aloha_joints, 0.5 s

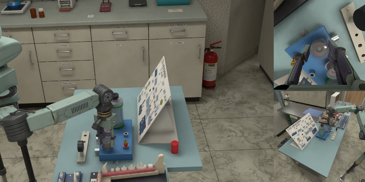R joints 39 110 -84 106 -69 90 159, 675 138 82, 0 0 -100, -100 1 0, 44. Torso joints 613. Base. Camera 1444 -910 1090, -43 75 -50, 87 49 -3
[0.676, 1.923, -1.474, 1.851, -1.207, 1.564, 2.774, 0.37, 0.613, 0.000, 0.000, 0.000]

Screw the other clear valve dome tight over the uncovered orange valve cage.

[0.676, 1.921, -1.472, 1.851, -1.209, 1.566, 2.753, 0.47, 0.613, 0.000, 0.000, 0.000]
